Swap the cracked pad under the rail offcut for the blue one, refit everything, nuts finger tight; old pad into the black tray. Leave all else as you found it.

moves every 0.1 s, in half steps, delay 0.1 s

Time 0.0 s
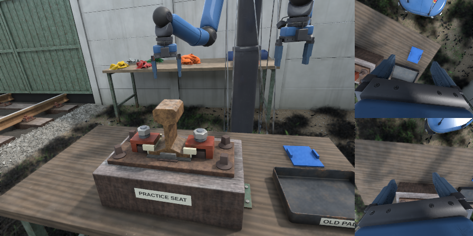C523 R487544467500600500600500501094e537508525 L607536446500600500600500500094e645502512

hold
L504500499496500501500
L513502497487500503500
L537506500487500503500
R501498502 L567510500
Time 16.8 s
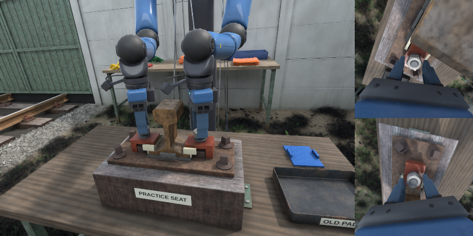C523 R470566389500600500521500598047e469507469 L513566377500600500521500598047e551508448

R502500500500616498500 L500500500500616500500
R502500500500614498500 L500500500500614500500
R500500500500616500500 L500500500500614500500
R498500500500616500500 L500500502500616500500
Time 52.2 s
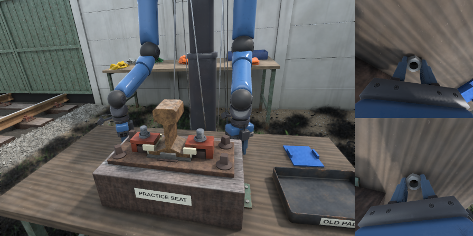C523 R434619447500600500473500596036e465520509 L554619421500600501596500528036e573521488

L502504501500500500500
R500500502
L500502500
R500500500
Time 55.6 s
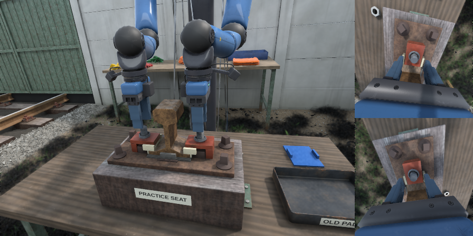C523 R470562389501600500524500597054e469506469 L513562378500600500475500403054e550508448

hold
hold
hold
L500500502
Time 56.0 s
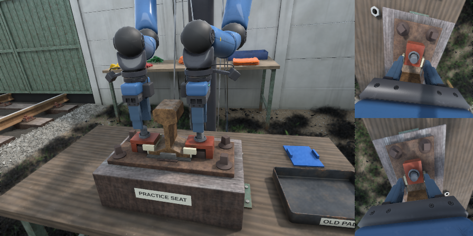C523 R470562388501600500524500597054e469506468 L513562378500600500475500403054e551508448

hold
L500500502
hold
hold
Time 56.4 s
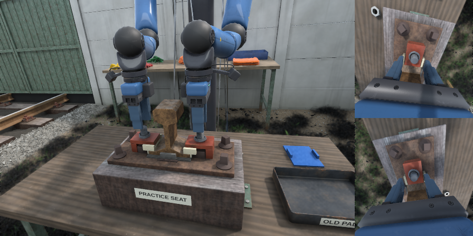C523 R470562388501600500524500597054e469506469 L513562378500600500475500403054e551508448

hold
R499508502500500502500 L500508500
R498518500 L500518498498500500500
R500534500 L500534498
R500546500 L500546500
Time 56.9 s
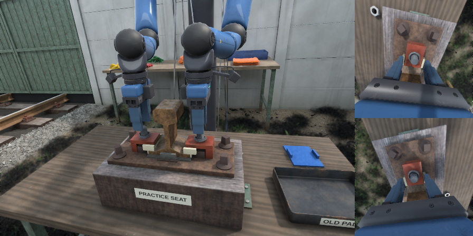C523 R470566388500600500524500597054e469506468 L513566378500600500475500403054e551508448

R500538502 L500538500
R500522500500500500460 L500522500500500500460
R500510500500500500460 L500510500500500500460
R500504500498500500460 L500504500500500500460
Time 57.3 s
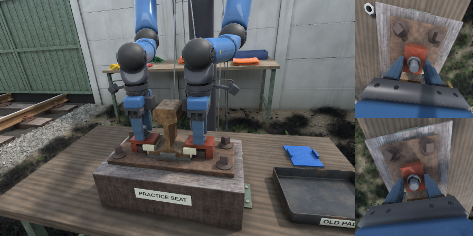C523 R470572388500600501524499597054e469506468 L513572378500600500475500403054e551508448

hold
R500500502500500500460
R500500502500500500490 L500498500500500500462
R500498500500500500490
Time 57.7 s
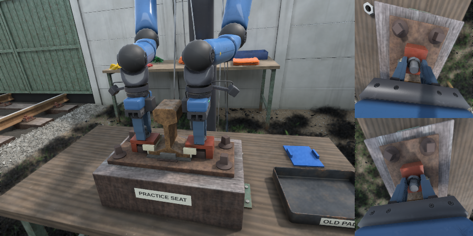C523 R470572389500600500524500597036e469506468 L513572378500600500475500403036e551508448

R500498500500500500490
L500500502
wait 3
R500486502 L500484500
R500468500 L500466500
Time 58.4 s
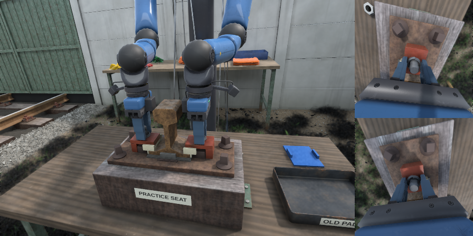C523 R470570389500600500524500597036e469506469 L513570378500600500475500403036e551508448

R502442500 L500442502
R501426504 L503428503
R503444518 L517444508
R503474536 L538472519
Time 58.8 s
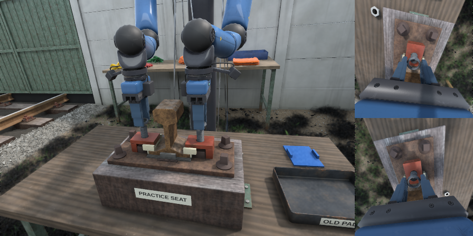C523 R470558390500600499524501597036e469507470 L514559378500600499475499403036e551509449

R504496565 L571496534
R507510591 L599512547
R509536601 L608536553
R509560601 L607562553
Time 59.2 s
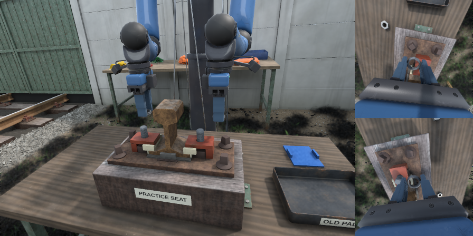C523 R471561407500600499524501597036e469515487 L533561387500600500475500403036e562516461

R505580594502502500500 L599580549
R503590586 L593590542500498500500
R505594583 L590594539
R507596583 L588596539
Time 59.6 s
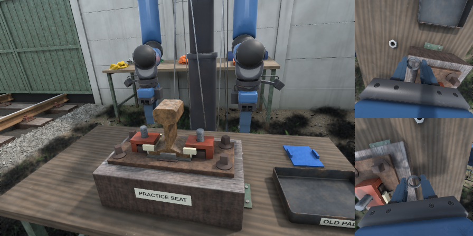C523 R473580427500600500525500597036e469520507 L554580397499600500476500403036e570520476

R505600577 L582602539
R505604567 L571606536
R503608545 L547608523
R501602518 L521602509
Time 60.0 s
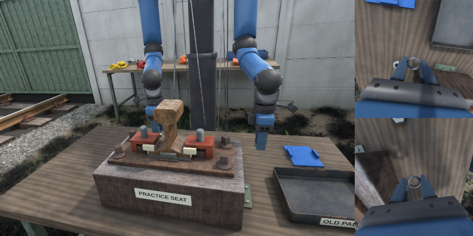C523 R474603441500600500525500597036e469521517 L569604405499600500476500403036e572520480

R499572504 L506572499
R500538498 L500540498
R500512500 L500514498
L500502502
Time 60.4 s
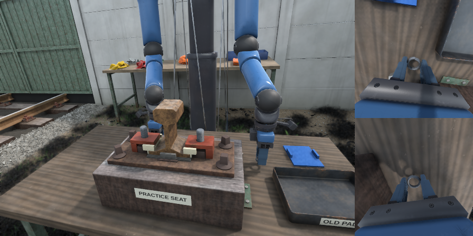C523 R474614442500600500525500597036e469520514 L570615404500600500476500403036e572520476

R500498502
hold
hold
hold
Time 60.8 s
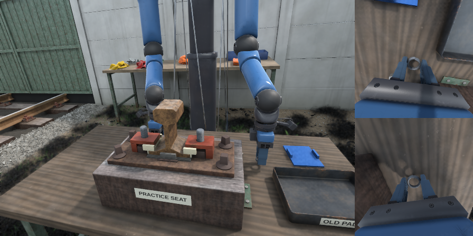C523 R474614442500600500525500597036e469520514 L570615405500600500476500403036e572520476

hold
L500498498
R500498500 L499498496
hold
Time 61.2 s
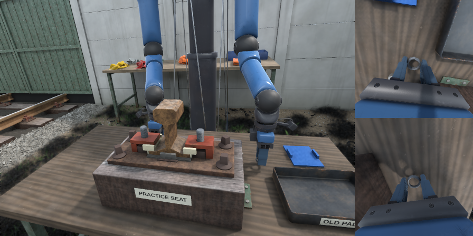C523 R474614442500600500525500597036e469520514 L570615404500600500476500403036e572520475

hold
hold
R500504500 L500504502500500498500
R498510500 L501510504
R498520500 L501518504
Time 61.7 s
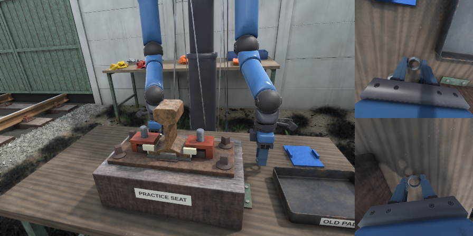C523 R474615442500600500525500597036e469520513 L570615404500600500476500403036e572520475

R500526500 L500524500
R501520498 L500520500
R500512500500500502518 L500512500500502500518
L500504500
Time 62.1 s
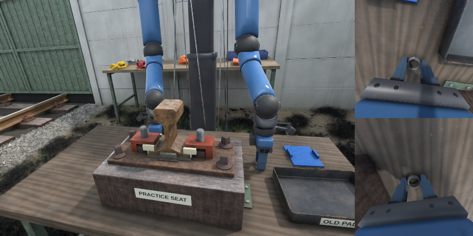C523 R473620441499600500525500597036e469520510 L570620404500600500475500403036e572519473

R500502502 L500502500
hold
hold
hold
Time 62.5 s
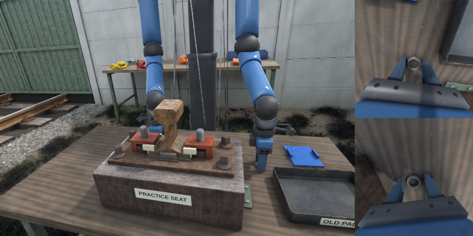C523 R474620442499600500525500597054e469520510 L570620405500600500475500403054e572519472

hold
hold
hold
hold
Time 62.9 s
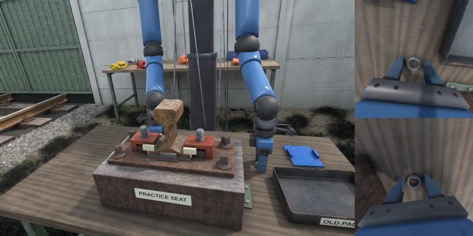C523 R474620442499600500525500597054e469520510 L570620404500600500475500403054e572519472

hold
L500498502
R500500502
L500500502
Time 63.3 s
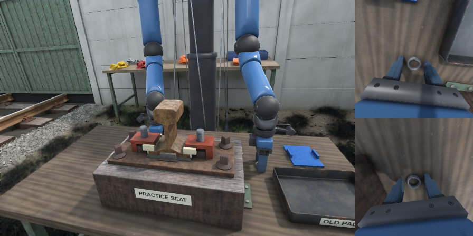C523 R474620442499600501525500597054e469520510 L570620405500600500475500403054e572519473

hold
hold
R498486500 L500486500
R498466500500500500520 L500466500500500500520
R500428500 L500428500
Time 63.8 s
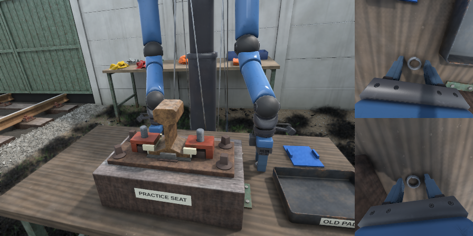C523 R473618442499600500525500597054e469520512 L570618404500600500475500403054e572519475

R500392498 L496392499
R497374482499500496500 L479374491500500502500
R494372460499500494500 L458372480503500503500
R491380434498500492500 L433382465504498507500
